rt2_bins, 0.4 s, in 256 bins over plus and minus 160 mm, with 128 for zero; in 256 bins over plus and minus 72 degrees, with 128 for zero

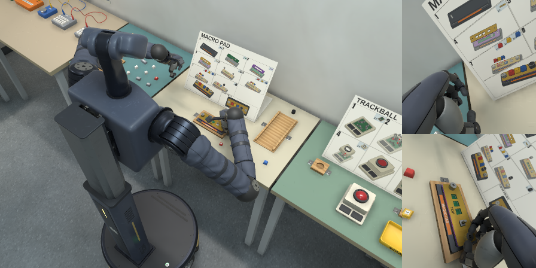R 450 -155 20, -1 0 -100, 71 70 -1, 6, tips 17 31 106, 18 61 107, 6 44 74, -10 40 66, -22 39 59. L 537 189 113, 0 0 -100, -99 -15 0, 17, tips 17 -24 106, 17 -70 108, 6 -43 74, -10 -40 66, -21 -39 59. Base. Camera -413 -671 1236, 50 37 -78, 59 -80 -1

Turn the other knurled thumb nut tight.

0 127 127 128 128 127 40 255 129 139 124 129 119 124 129 128 124 128 128 125 129 129 125 128 128 128 128 128 128 209 128 128 128 128 128 128 128 128 128 128 128 128 128 128 128 128 128 128
